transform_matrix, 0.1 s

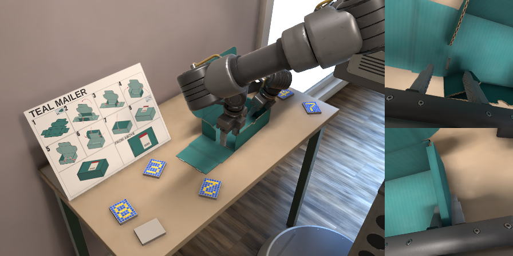R 472 -80 18, 42 0 -91, -1 -100 0, 10. L 430 143 52, 10 -7 -99, -1 -100 7, 58. Camera -104 973 875, 51 -60 -62, -76 -65 0
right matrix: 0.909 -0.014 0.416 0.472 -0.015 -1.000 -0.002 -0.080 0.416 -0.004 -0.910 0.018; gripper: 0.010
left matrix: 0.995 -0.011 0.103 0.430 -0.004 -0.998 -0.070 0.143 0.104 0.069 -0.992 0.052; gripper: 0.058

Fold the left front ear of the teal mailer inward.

right matrix: 0.897 -0.014 0.443 0.472 -0.011 -1.000 -0.010 -0.081 0.443 0.004 -0.897 0.011; gripper: 0.000
left matrix: 0.995 -0.028 0.096 0.450 -0.022 -0.998 -0.065 0.181 0.098 0.063 -0.993 0.050
